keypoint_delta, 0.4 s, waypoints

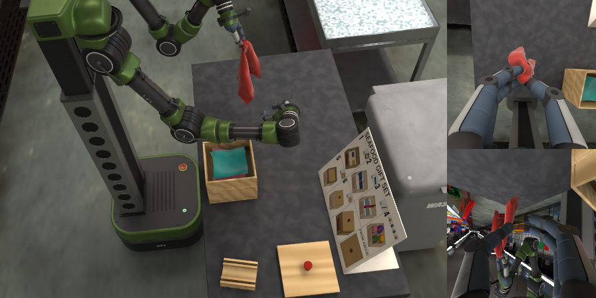R 88 1313 1093, -42 62 67, -73 21 -65, 24, tips 0 -21 145, 12 20 147, -12 20 147. L -15 1200 1352, 32 95 1, 5 0 -100, 0, tips 0 4 146, 12 -5 148, -12 -6 147. Base. Camera 1566, -5 81 58, 100 7 0

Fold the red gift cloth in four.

R510537598477456516477457517t500500500i500500500m500500500 Lt500485492i500514493m500512494 B500500500
